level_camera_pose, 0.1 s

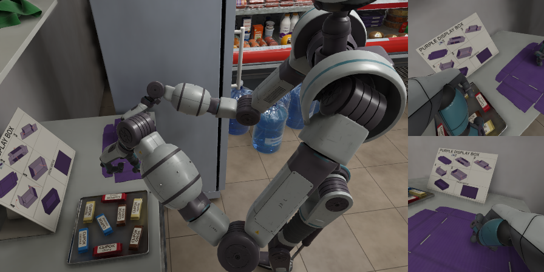R -336 931 1086, -1 91 -42, -97 -11 -21, 0, tips 51 100 104, 31 70 155, 8 43 95. L -278 781 734, 15 98 10, 99 -14 -9, 31, tips 23 -22 140, 24 -92 138, 8 -54 92. Base. Camera 948, 0 65 76, 100 1 0
R416733522499591458403489479000t500500500i500500500m500500500 L431695433515598510599486491031t500500500i500500500m500500500 B500500500

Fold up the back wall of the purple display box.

R417734518501590456403490478000t497501499i501501501 L427697447516598512599485491032t501500497i500499500
